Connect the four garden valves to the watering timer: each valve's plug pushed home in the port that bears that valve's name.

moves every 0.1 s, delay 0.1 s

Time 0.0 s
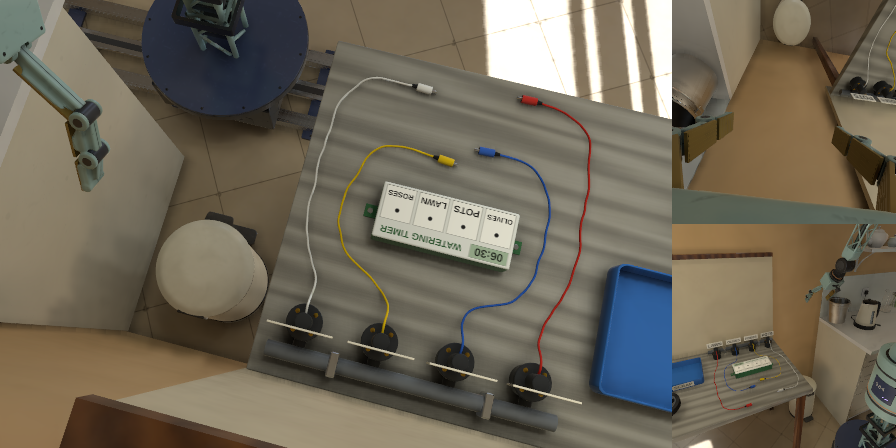C579 R408675300494580440598493481176e420504408

hold
B502500500
B509500500
B518500500
B527500500
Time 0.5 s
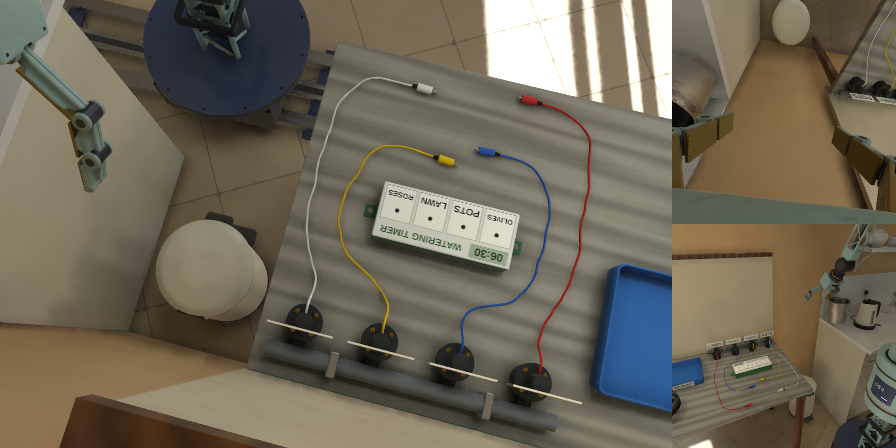C579 R412675300494580440598493481176e423504407

B536500500
B543500500
B550499499
B556499499
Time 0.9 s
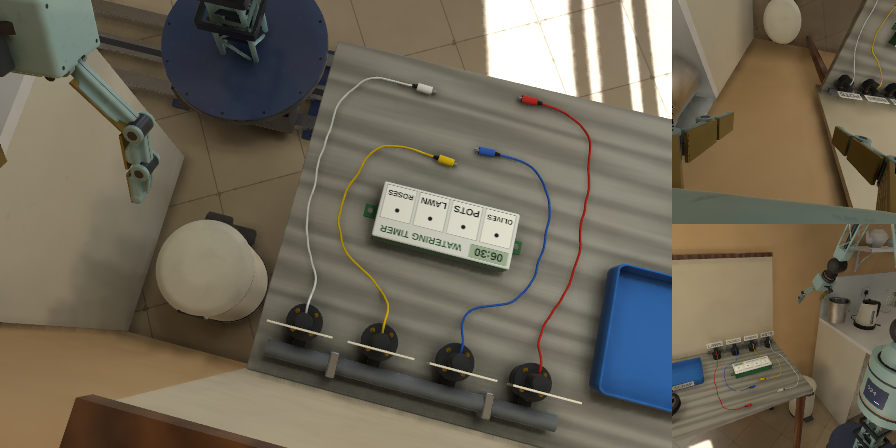C579 R428675296494580440598493481176e439504403

B561500499
B565500500
B567500500
B569500500
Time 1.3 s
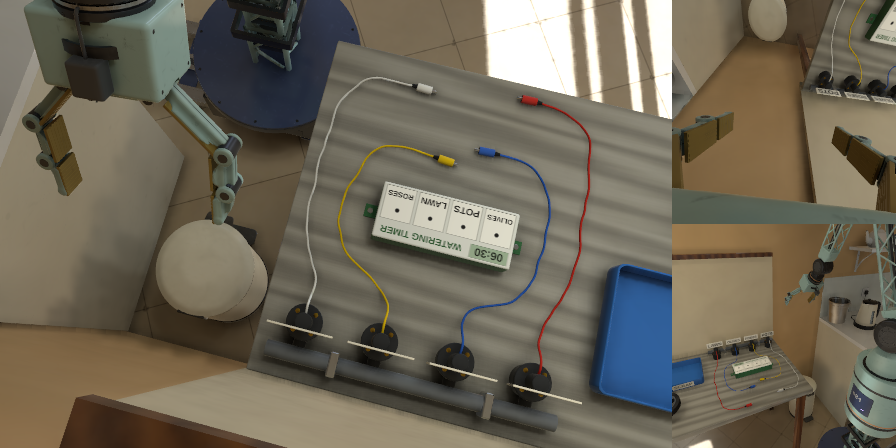C579 R454675289494580441598493480176e465504397

B569499500
B568499499
B566500499
B562500500
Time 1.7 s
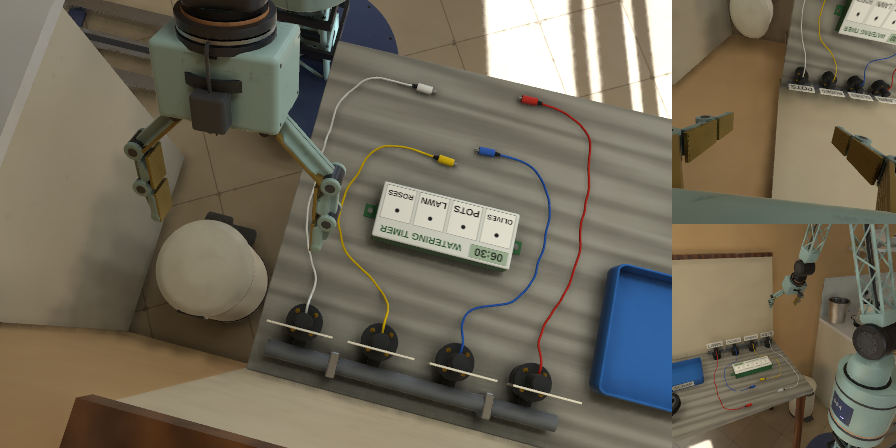C579 R481675282494580441598493480176e493504389

B557500500
B551500500
B545500499
B538500500
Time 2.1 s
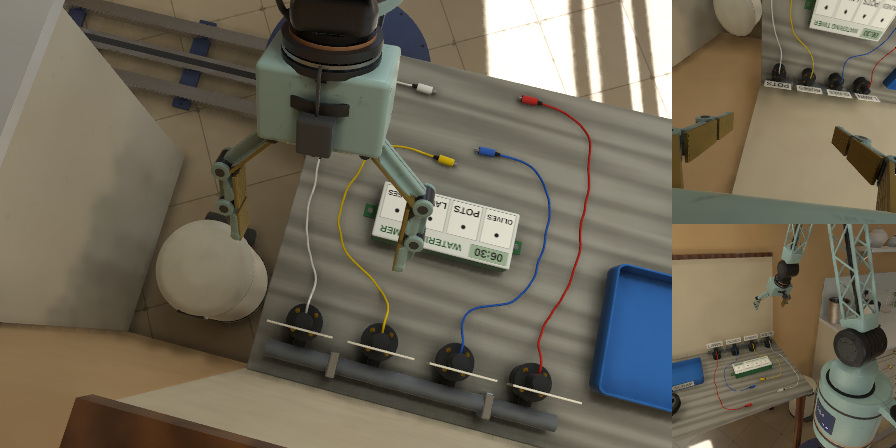C579 R502675277493580441598493480176e514504384

B530500500
B521500500
B511500500
hold
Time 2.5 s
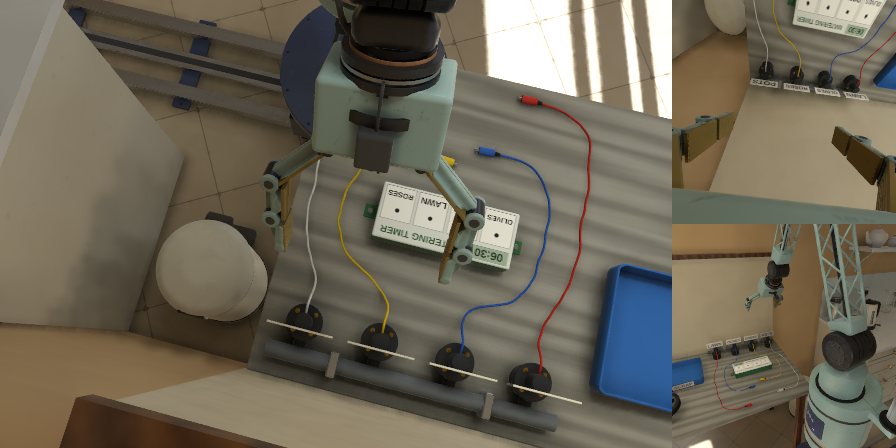C579 R511675274493580441598493480176e523504382

hold
R500500500500500500500 B500500500
R500497500e500497500
R500490500e500490500
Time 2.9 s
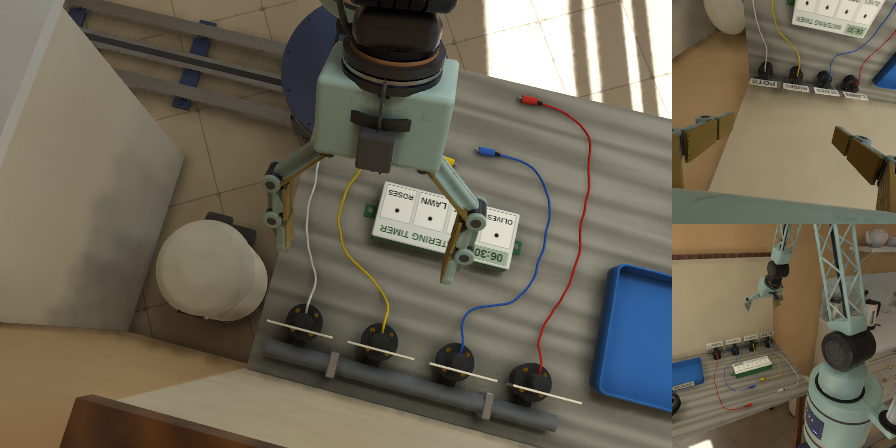C579 R511675274493580441598493480176e523504382

R500482500e500482500
R500477500e500478501
R500473500e501476505
R500474500e501477504
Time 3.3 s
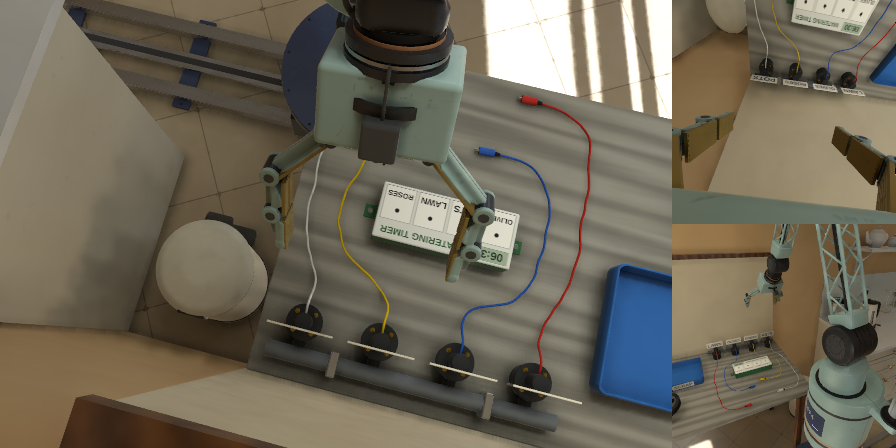C579 R511665274493580441598493480176e523495383

R500475500e500477503
R500479499e500479500
R500480500e500479499
R500479501e500479499
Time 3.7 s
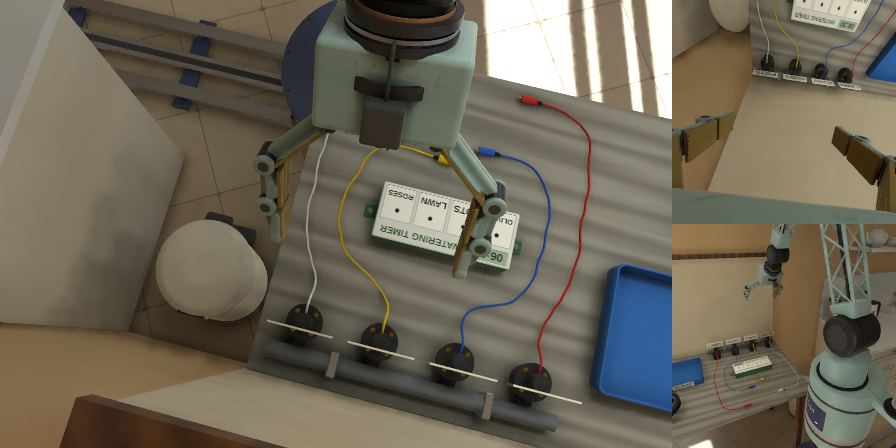C579 R511656274493580441598493480176e523486384

R500479500e500478499
R500478500e500478499
R500480500e500479498
R500484500e500481495
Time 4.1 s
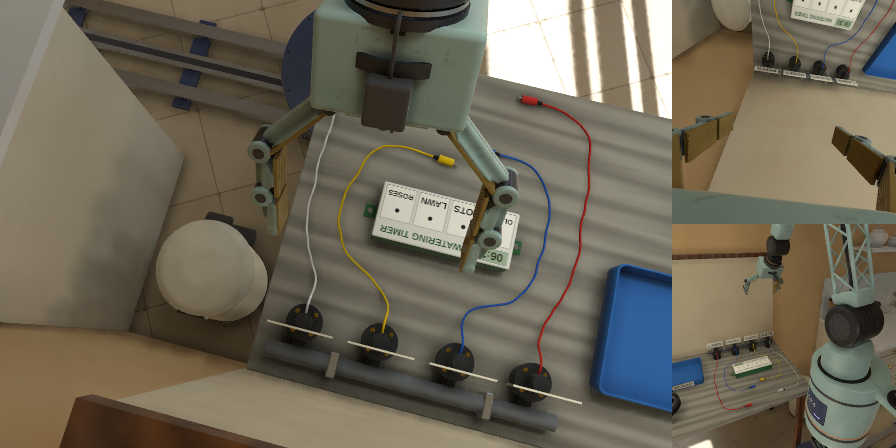C579 R511647274493580441598493480176e523477383

R500491500e499487493
hold
R500500500
hold
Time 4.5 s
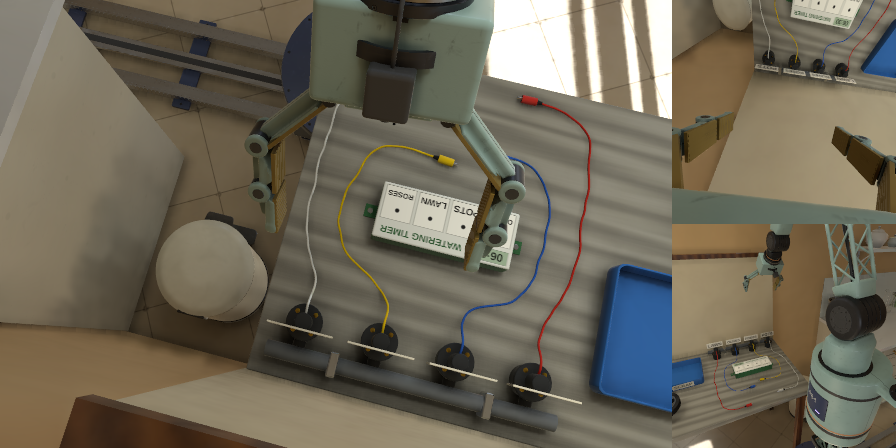C579 R511645274493580441598493480176e523474381

hold
hold
R503504502503504496460
R506509505506508493460
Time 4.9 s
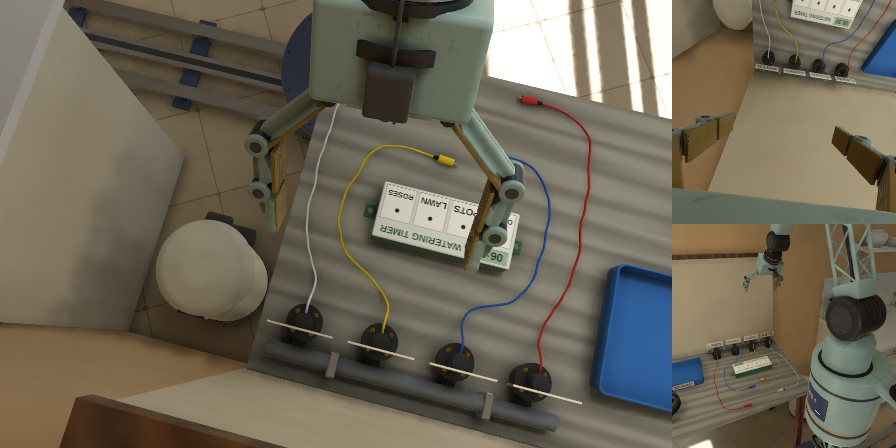C579 R512645275494581442597492478176e523474381

R509513506508510491460
R512514507509510491500
R514516508511511492460
R518520510512512492460
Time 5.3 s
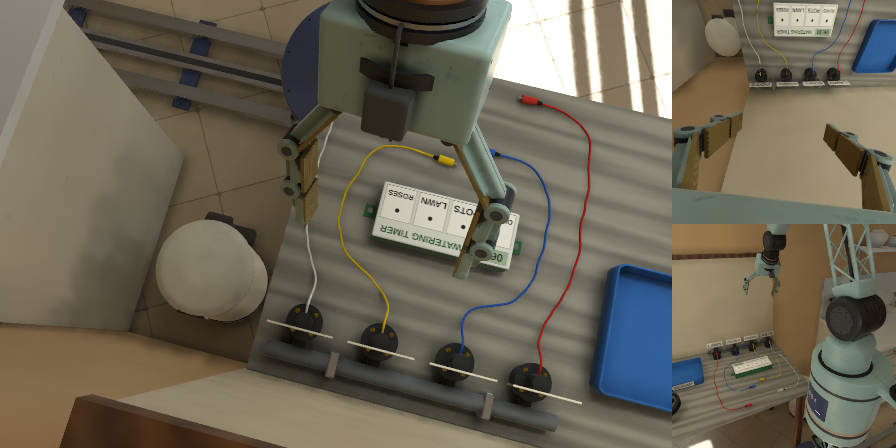C579 R516651278496588453591484462137e524475378

R521523511513512494460
R522523512512512496460
R523523511512513498460
R525526513512514499460
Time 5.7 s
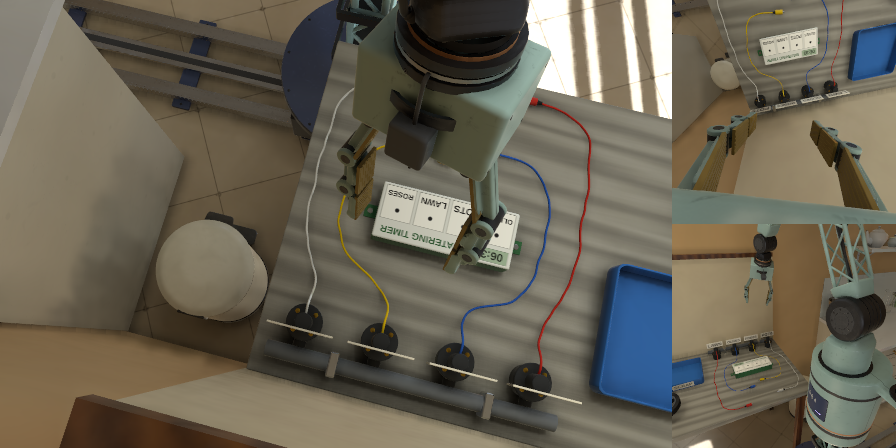C579 R524660282495595470581486443091e529479370

R526529513512514500460
R529531515511514502460
R531533516510515504471
R533535518510515506500
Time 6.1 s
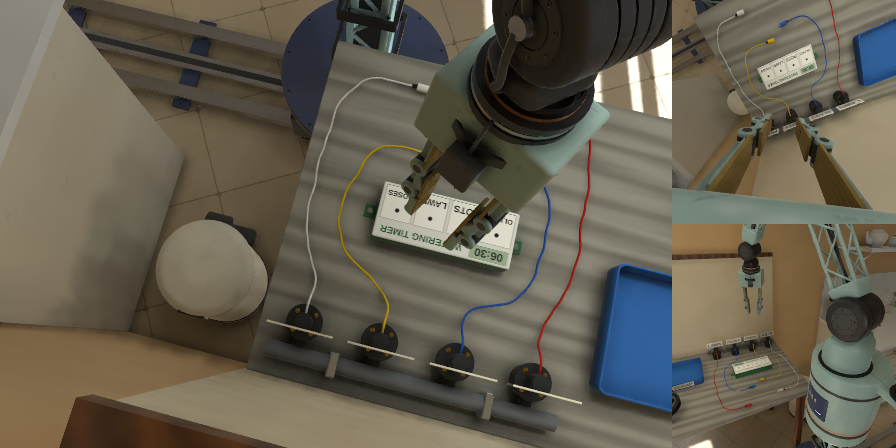C579 R536673288487598487567499426034e540487357

R533537519509515507500
R535539520508515509500
R535540522506516511500
R536540522504515512500
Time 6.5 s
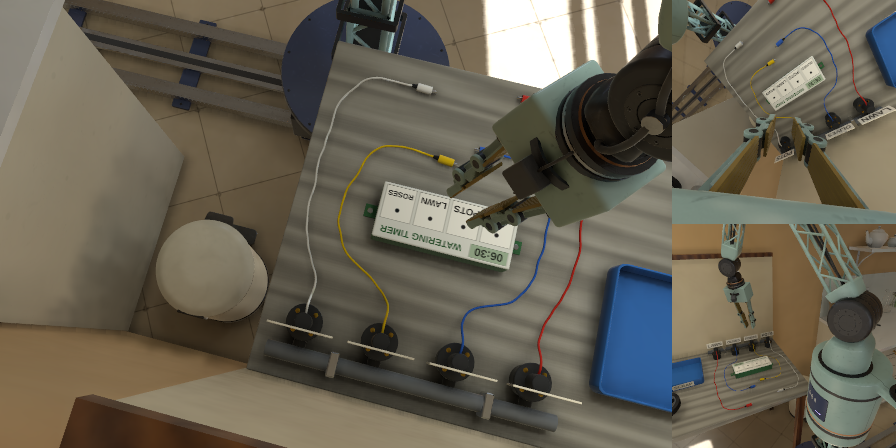C579 R550689297472596502548516414034e560500342

R534540524502514513500
R533540525500513514500
R532541526498513515500
R532541527497512515500
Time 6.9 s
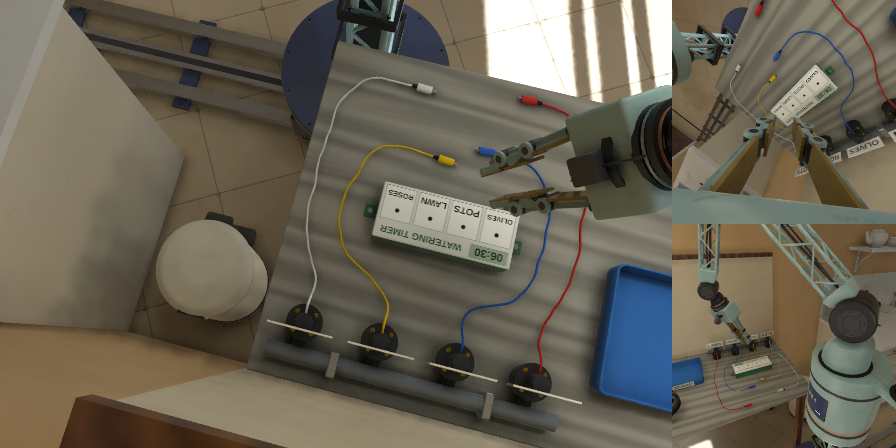C579 R564706307454588510525524406034e586519332

R530540528496511515500
R529540530495510515500
R528540531494510515500
R526539530494510515500
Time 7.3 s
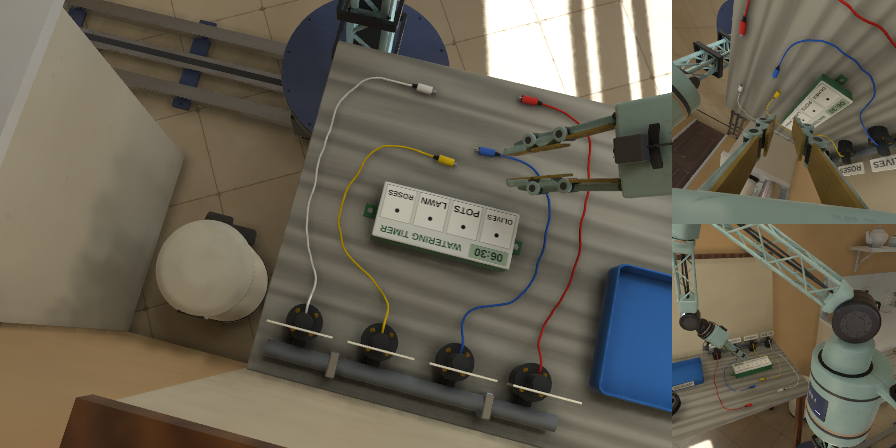C579 R576722320436576513505521402034e614543330

R524537530493509515500
R521535529493509515500
R518531527492509514500
R513525522492509514500
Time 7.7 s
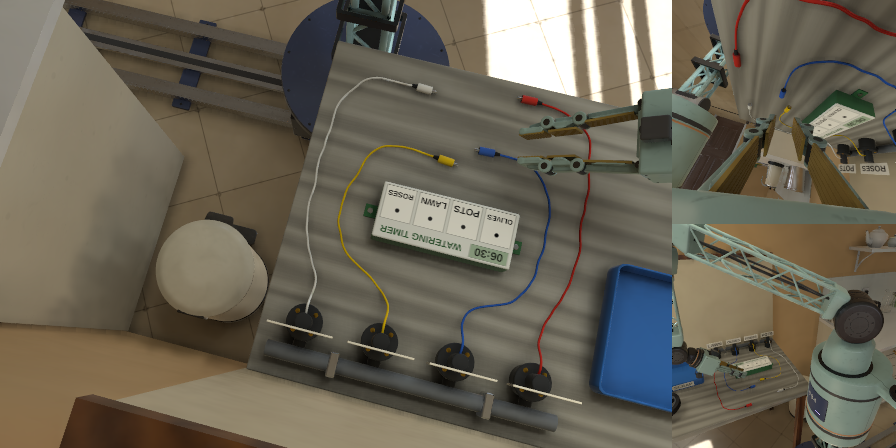C579 R585737331422561514489509401034e637569334

R510519518493508513500
R506512512496505508500
hold
R499500501500501499500
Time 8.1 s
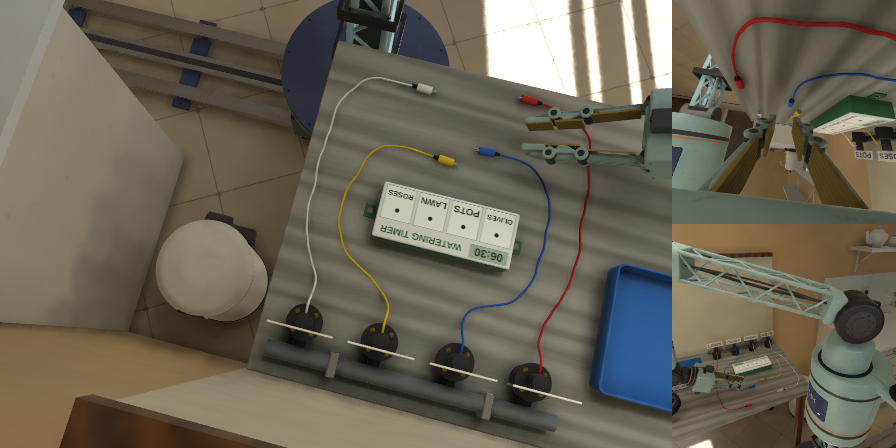C579 R588742337415551516481500402034e645583336

hold
R500501500
R495508498
R489517496
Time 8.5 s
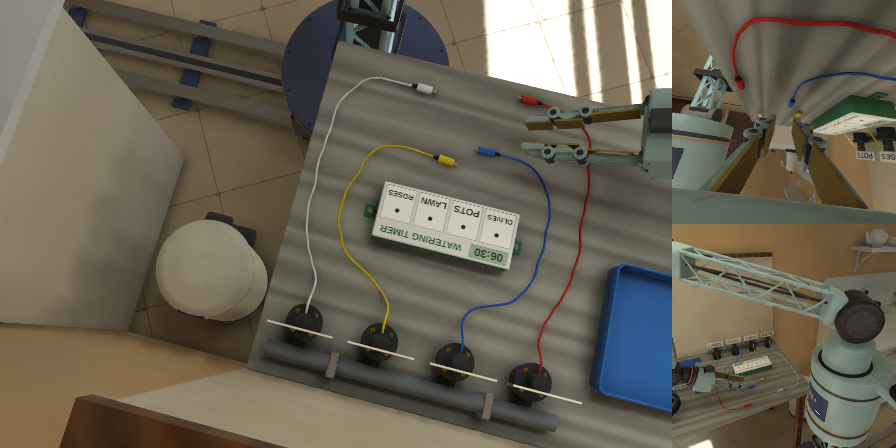C579 R587743337416552517480500402034e644583335

R483525495500501499500
R480526496
R480524498
R483519499500500499500
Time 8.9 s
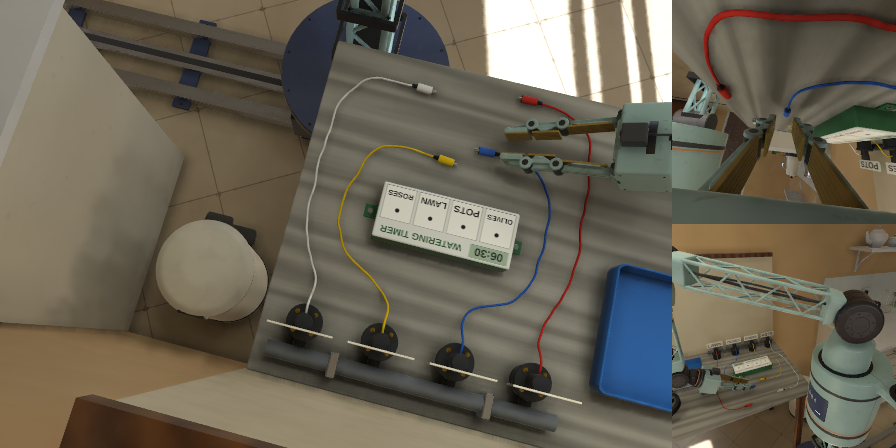C579 R580754335416552519479500402034e641592329

R487512500
R490507501
R495504501
hold
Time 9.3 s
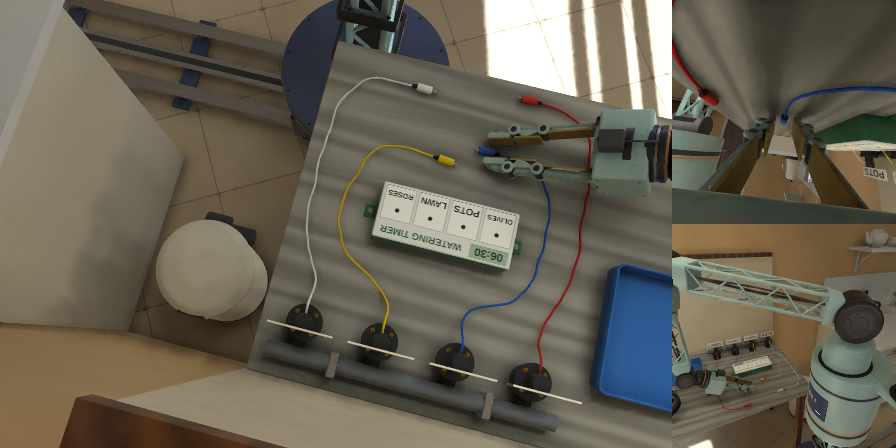C579 R575758335417552519478501402034e639596326

R500500500
hold
R500500500500500500466
hold
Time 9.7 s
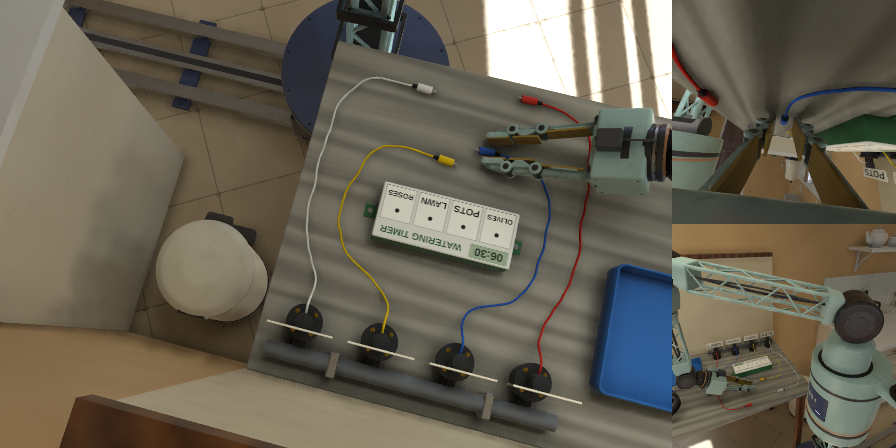C579 R575758335417552518479500402034e639595326

hold
hold
hold
hold
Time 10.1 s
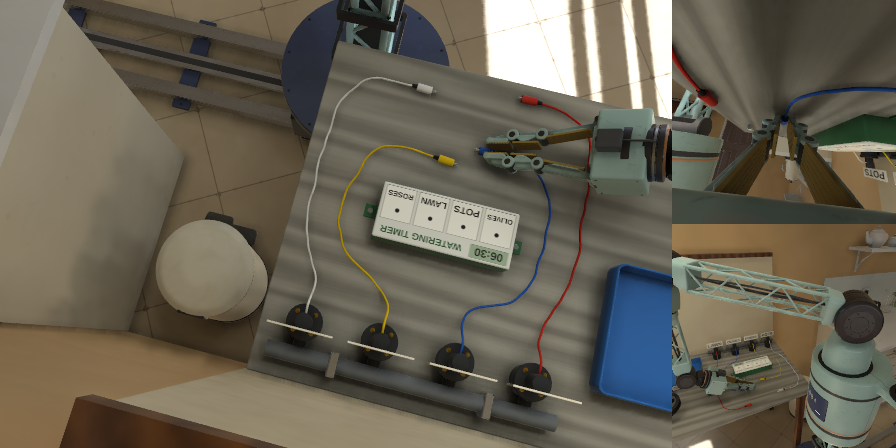C579 R575758335417552518479500402013e639596326

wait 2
R500495500
R500491499499500499500
R501488496498502494500
R501487493497505490500
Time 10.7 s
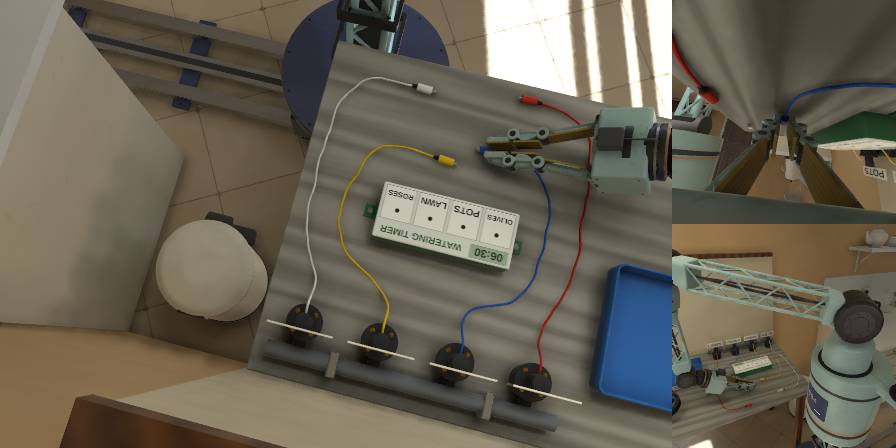C579 R575755335418554518479500402013e638590326

R500486489497507485500
R500486486496507482500
R500486484495507481500
R500486484495507481500
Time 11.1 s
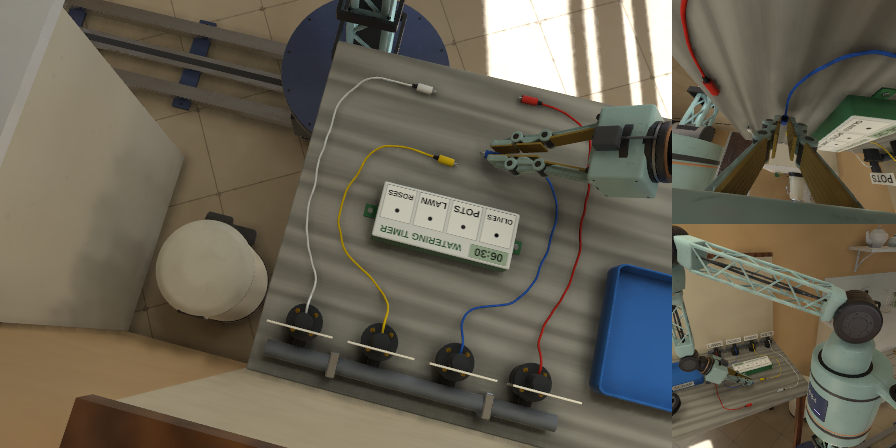C579 R575750330432571520471500404013e623570322

R499486483495507481500
R497486482495507481500
R496487482494506481500
R496487482493506481500
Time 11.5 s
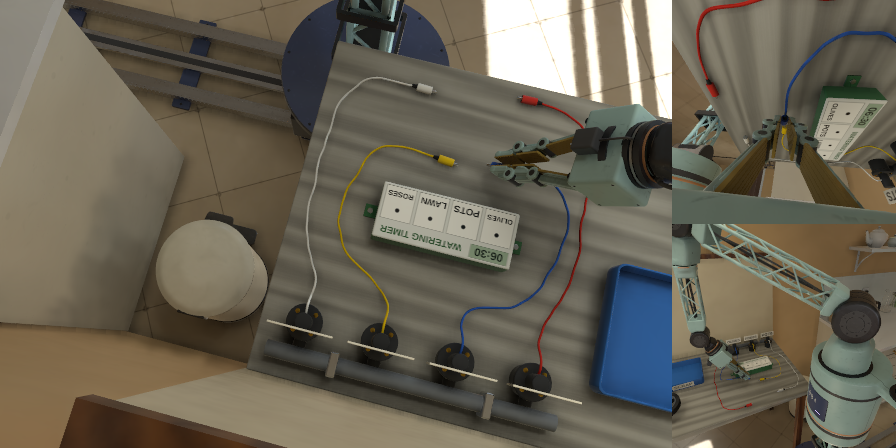C579 R575744323455587520462501407013e603551318

R496488482493505481500
R495489482493505482500
R494491482492505482500
R493491483491505482500
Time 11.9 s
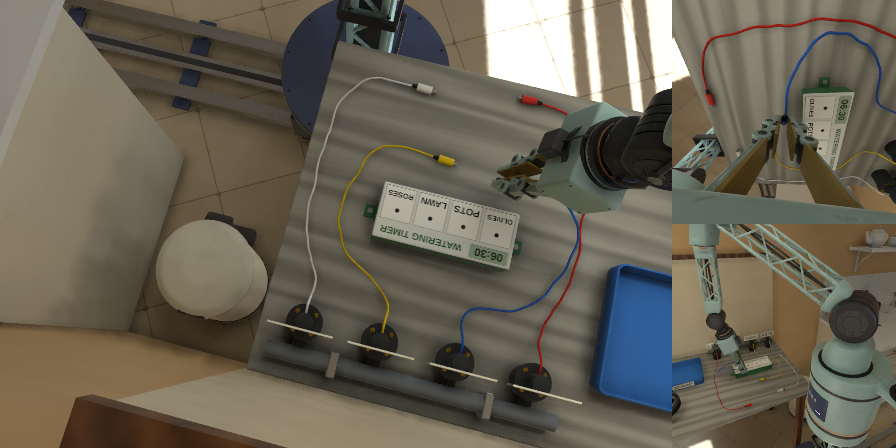C579 R573739315481597512456502410013e582538315

R494493485491505483500
R494495486491505484500
R493499488491505485500
R492499486489505484500
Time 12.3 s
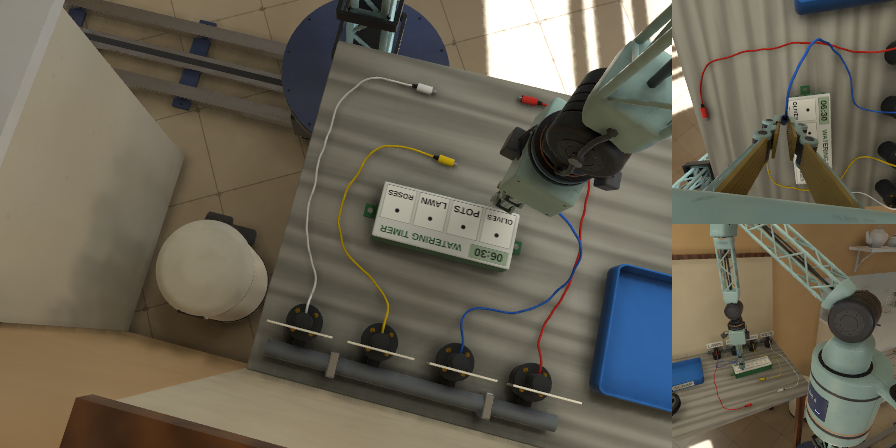C579 R571736308504600500450502413013e564534312

R494500487488505483500
R495502488488506483500
R495505488488506484500
R496507489488506484500
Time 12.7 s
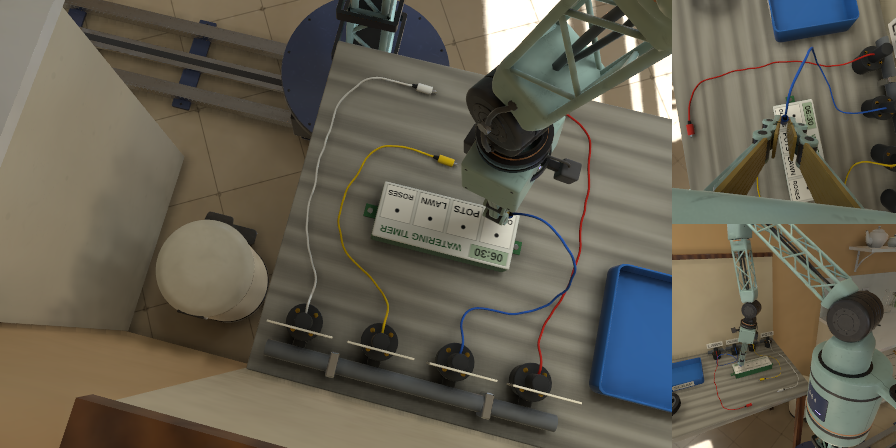C579 R568736303525595483444500417013e547539305

R497509491490506485500
R498510492491505487500
R499509496494503492500
R499505499497502496500
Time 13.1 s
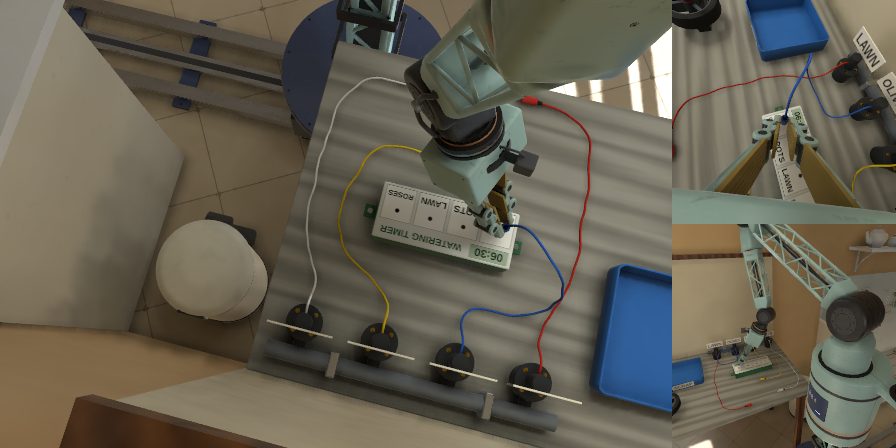C579 R567739299539586468437500422013e534553297

hold
hold
hold
hold
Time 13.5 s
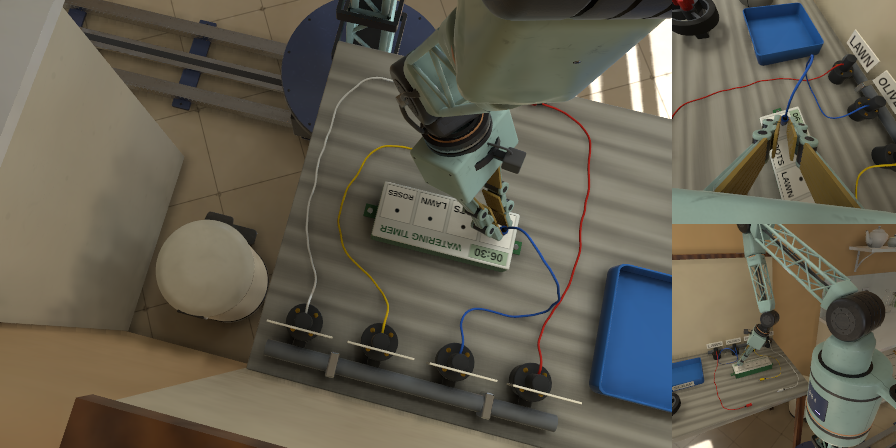C579 R567740299541585466437500423013e533554297

R501505500
R501509501
R501511501
R500509500
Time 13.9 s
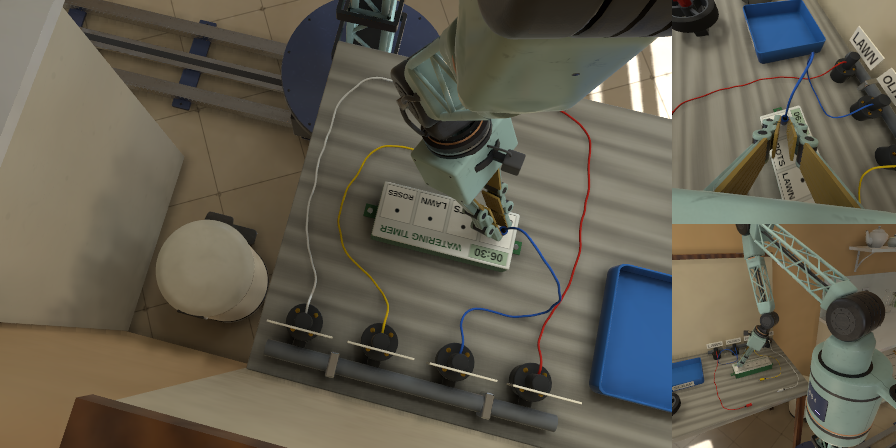C579 R567743299541585467437500423013e533558295

R500509500
R500510501
R500511501
R500512501
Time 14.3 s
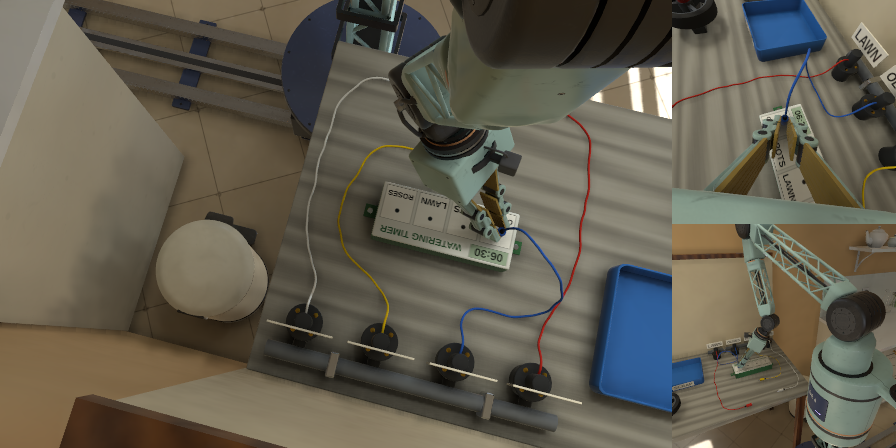C579 R567745300542584465436499423013e533561293

R500511500
hold
hold
R500503501
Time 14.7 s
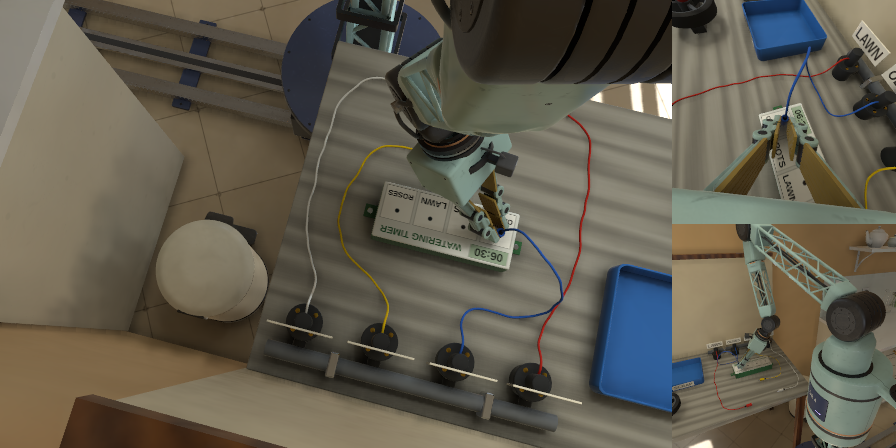C579 R567746299542584465437500423013e532563293

R501500501
R501499501
hold
hold
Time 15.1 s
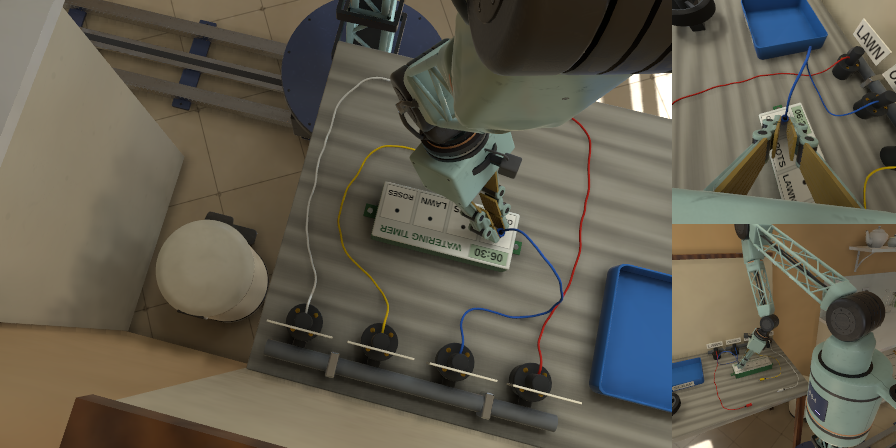C579 R567746299540585466436500423013e534561294

R500500501500499500510
hold
hold
hold
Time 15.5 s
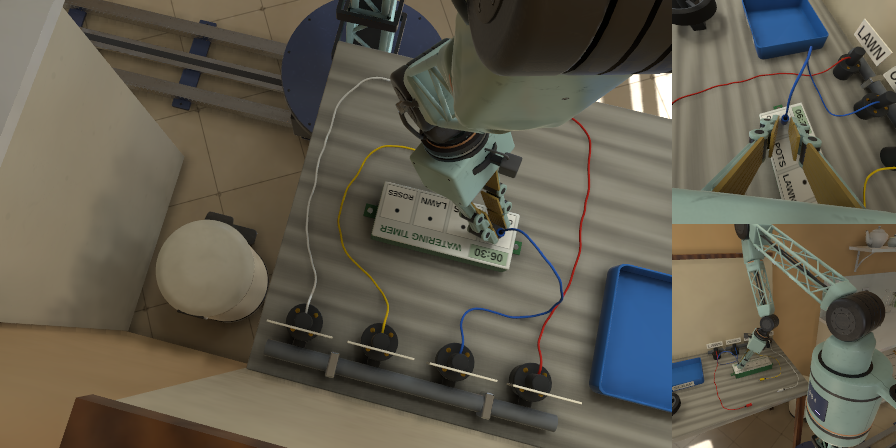C579 R567746300541585467437500422023e534561294

hold
hold
R498496501500500499510
R496491503
R492485506500500500500
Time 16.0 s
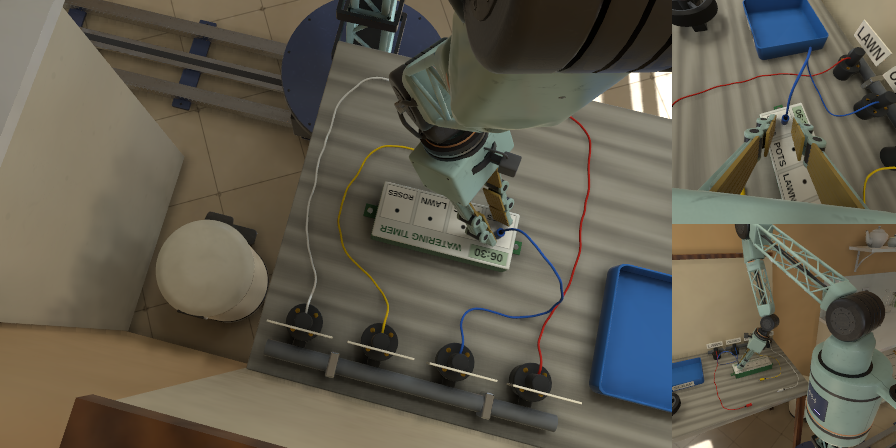C579 R566744300541585467437500422033e532560294

R492482508501500501500
R493485511504498504500
R496489515508496508500
R502493518511495512500
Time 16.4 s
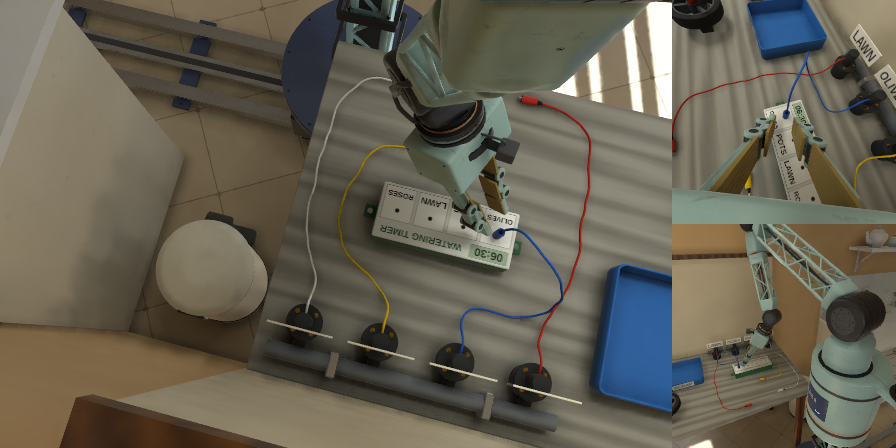C579 R563738305538588472439501421033e532549299

R507495519513494515500
R512497520514494516500
R516499521514494517500
R520501521513495517500
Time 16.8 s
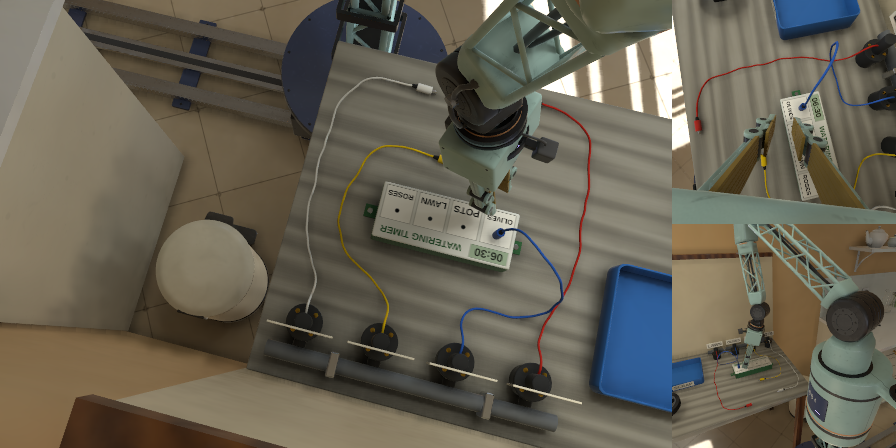C579 R567737313521597490445503416033e552537308

R523502522513495517500
R522503520511496515500
R520503517509496513500
R519504517508496512500
